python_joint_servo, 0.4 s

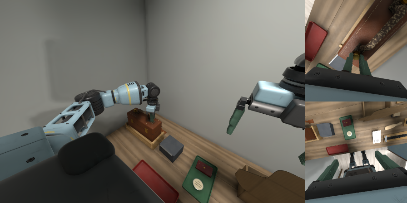R joints 126 20 -81 98 -63 103 -96, 360 -44 469, 0 0 -100, 0 -100 0, 110. L joints 89 55 -80 85 84 -91 142, 506 381 212, 0 -1 -100, 92 39 0, 19. Torso joints 508. Base. Camera 96 56 657, 67 53 -51, 62 -78 0
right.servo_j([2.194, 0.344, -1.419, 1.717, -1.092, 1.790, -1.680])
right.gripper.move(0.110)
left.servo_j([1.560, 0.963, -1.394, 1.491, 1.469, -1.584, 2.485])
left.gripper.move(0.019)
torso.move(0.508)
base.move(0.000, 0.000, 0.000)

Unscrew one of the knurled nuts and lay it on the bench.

right.servo_j([2.193, 0.342, -1.420, 1.716, -1.092, 1.790, -1.681])
left.servo_j([1.568, 0.965, -1.408, 1.487, 1.474, -1.576, 2.754])
left.gripper.move(0.000)
